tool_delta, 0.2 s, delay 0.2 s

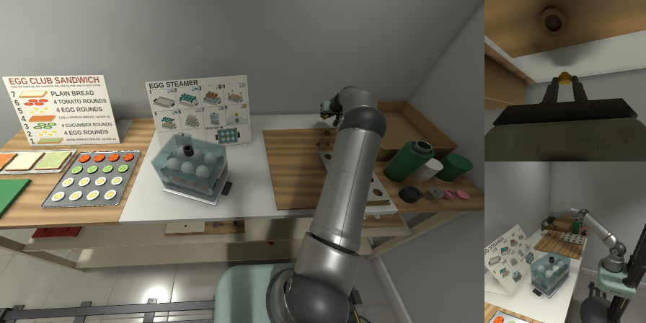R 427 566 798, 5 81 59, -100 0 9, 26. Base. Head -2 49. Camera 627, 0 76 65, 100 0 0

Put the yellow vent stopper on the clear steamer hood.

R522576435500500500491 B500500500 E499500
